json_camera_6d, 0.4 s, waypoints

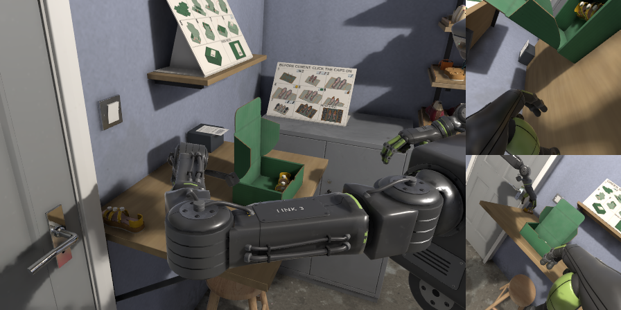R 496 27 1091, -36 85 38, -93 -35 -9, 72, tips 15 3 124, 24 90 126, 6 90 125, -10 40 66, -22 39 59. L -126 122 962, -32 81 49, -11 48 -87, 62, tips 15 -8 124, 23 -85 126, 6 -85 125, -10 -40 66, -22 -39 59. Base. Camera 1515, 1 -91 -41
{"right": {"position": [0.496, 0.027, 1.091], "rotation": [-0.058, 0.390, -0.919, -0.933, -0.349, -0.089], "gripper": 0.072, "thumb": [0.015, 0.003, 0.124], "index": [0.024, 0.090, 0.126], "middle": [0.006, 0.090, 0.125], "ring": [-0.010, 0.040, 0.066], "little": [-0.022, 0.039, 0.059]}, "left": {"position": [-0.126, 0.122, 0.962], "rotation": [0.940, 0.336, 0.061, -0.113, 0.477, -0.872], "gripper": 0.062, "thumb": [0.015, -0.008, 0.124], "index": [0.023, -0.085, 0.126], "middle": [0.006, -0.085, 0.125], "ring": [-0.010, -0.040, 0.066], "little": [-0.022, -0.039, 0.059]}, "base": [0.000, 0.000, 0.000]}

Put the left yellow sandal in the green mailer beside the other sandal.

{"right": {"position": [0.496, 0.027, 1.092], "rotation": [-0.058, 0.389, -0.919, -0.933, -0.348, -0.089], "gripper": 0.072, "thumb": [0.015, 0.003, 0.124], "index": [0.024, 0.090, 0.126], "middle": [0.006, 0.090, 0.125], "ring": [-0.010, 0.040, 0.067], "little": [-0.021, 0.039, 0.060]}, "left": {"position": [-0.266, 0.139, 0.970], "rotation": [0.802, 0.553, -0.227, -0.508, 0.431, -0.745], "gripper": 0.062, "thumb": [0.015, -0.008, 0.124], "index": [0.023, -0.085, 0.126], "middle": [0.006, -0.085, 0.125], "ring": [-0.010, -0.040, 0.066], "little": [-0.021, -0.039, 0.059]}, "base": [0.000, 0.000, 0.000]}
